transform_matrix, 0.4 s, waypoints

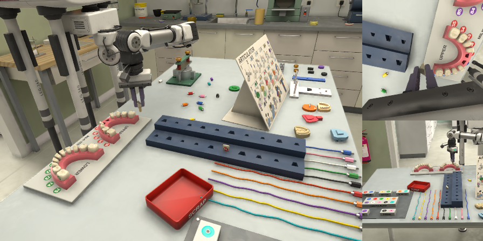R 515 -249 130, 1 1 -100, -90 -43 -1, 15. Base. Camera 973 -930 531, -34 79 -52, 93 37 -5
matrix: 0.430 -0.903 0.012 0.515 -0.903 -0.430 0.006 -0.249 -0.001 -0.013 -1.000 0.130; gripper: 0.015
base: 0.000 0.000 0.000

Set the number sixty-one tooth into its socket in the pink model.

matrix: -0.006 -1.000 0.009 0.392 -1.000 0.006 0.005 -0.262 -0.005 -0.009 -1.000 0.118; gripper: 0.000
